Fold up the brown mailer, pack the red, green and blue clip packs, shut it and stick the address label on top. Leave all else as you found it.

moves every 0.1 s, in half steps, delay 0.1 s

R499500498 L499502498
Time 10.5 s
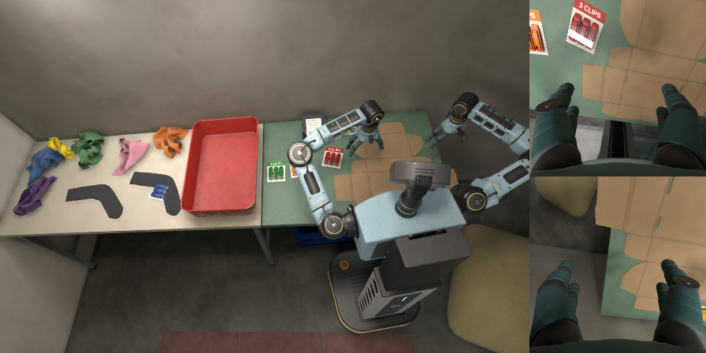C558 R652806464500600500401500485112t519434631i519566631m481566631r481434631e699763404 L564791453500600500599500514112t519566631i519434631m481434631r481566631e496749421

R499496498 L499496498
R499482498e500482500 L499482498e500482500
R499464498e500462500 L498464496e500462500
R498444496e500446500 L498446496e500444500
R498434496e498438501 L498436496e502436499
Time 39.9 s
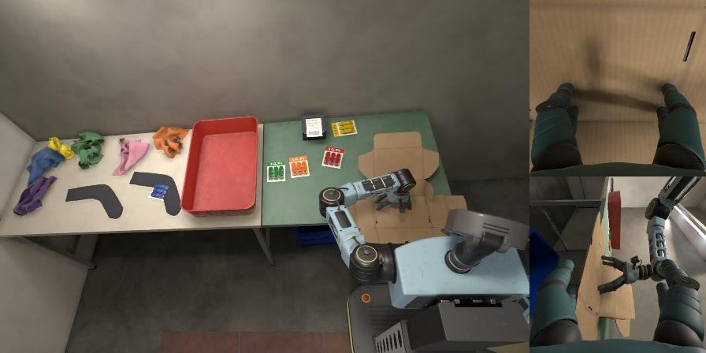C558 R623826360413500550500400500112t519434631i519566631m481566631r481429629e679794261 L594842408500600500400500505112t519567631i519434631m481434631r481567631e522777381

R491442545497490493500r500508503
R490452554497488493500r500509504
R490464565497486493500r500510504e578554604 Lt500497500i500503501
R493476570500482494500r500511504e576558620 Lr500494502
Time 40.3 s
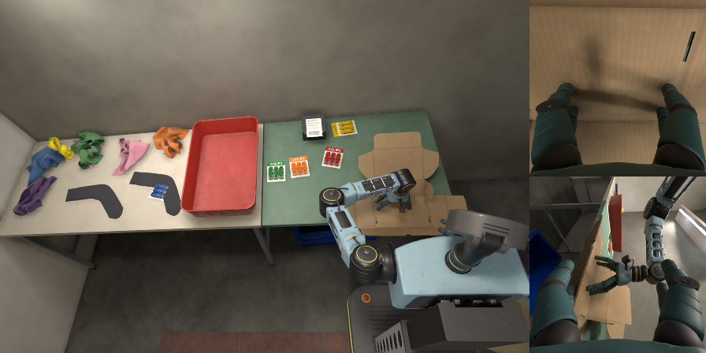C558 R622816368410506544495400504112t519434631i519566631m481566631r481429629e688797269 L594842408500600500400500505112t519566631i519433631m481433631r481567631e522777381

R497490575500480494500r500512505e564562633
R499504576500480496500r500512505e546562637 Lm500504501
R504520576501480497500e529558631 Li500503501
R506526567502482499500r500510504
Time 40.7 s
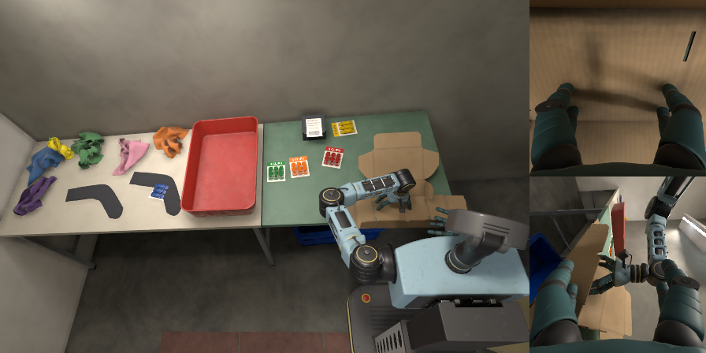C558 R621815378407509535492400505112t519434631i519566631m481566631r481434631e697805286 L594842408500600500400500505112t519566630i519433631m481433631r481567631e521777381

R505522548 Lt500498502r500493503
Rr500503501 Li500504501
Rr500499499
Rr500495498 Lm500504502
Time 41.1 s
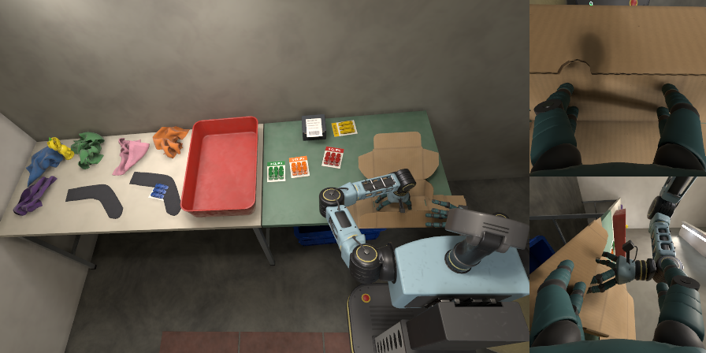C558 R622818385405509529492400504112t519434631i519566631m481566631r481444635e698808294 L594842408500600500400500505112t519567631i519434631m481434631r481567631e522777381

Rr500493498
R501500491502500499500r500491497 Lt499497501
R500490459r500490497 Li500504502r500492502
R505486429502498499500r500488496
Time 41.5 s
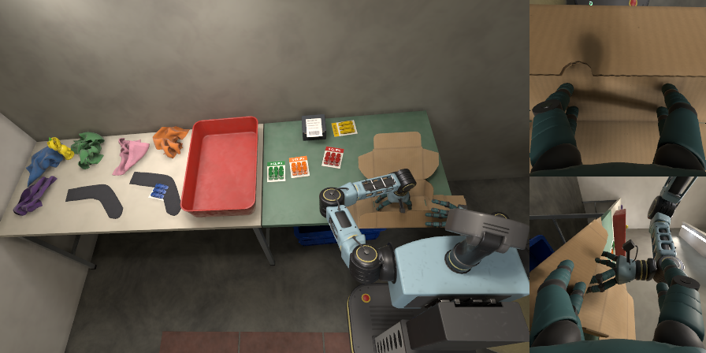C558 R622817384405509529491400503112t519434631i519566631m481566631r481441634e698808293 L594842408500600500400500504112t518566631i519434630m481433631r481567631e522777381

R511498413501496497500r500488496 Lt500497501
R521516415498492496500r500490496
R531530429498490494500r500493497 Li500504502m500505502r500493503
R547534441497488493500r500498498
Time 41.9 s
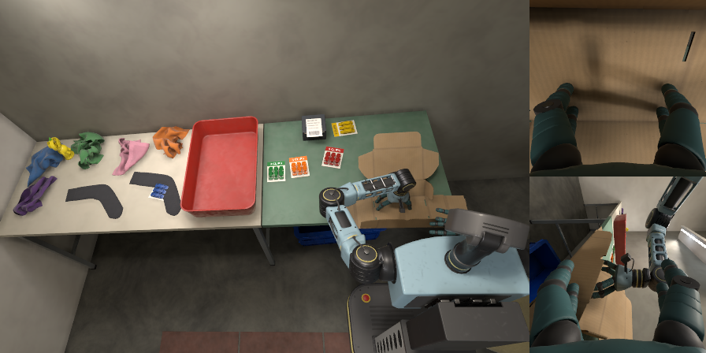C558 R624817372404511527490401503112t519434631i519566631m481566631r481431630e698801281 L594842408500600500400500504112t519566631i519433631m481433631r481566631e522777381

R578532454498486490500r500503501e527472497
R595526467497486488500r500505502e534474510 Li500505502r500492503
R577516481e531484517
R544508490 Lm500506502
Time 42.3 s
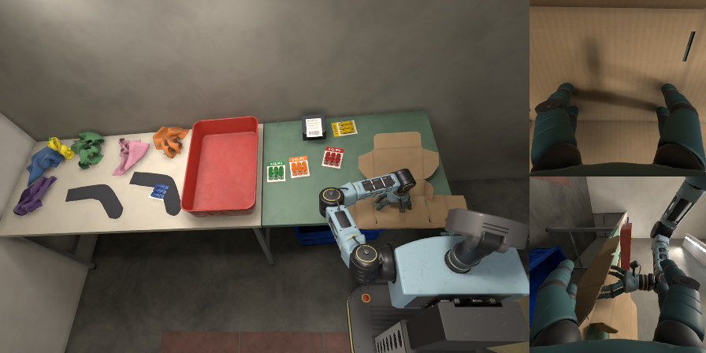C558 R635822365403516520484401503112t519434631i519566631m481566631r481432630e701795278 L594842408500600500400500505112t519566631i519433631m481433631r481566631e522777381

hold
hold
hold
Lm500505503
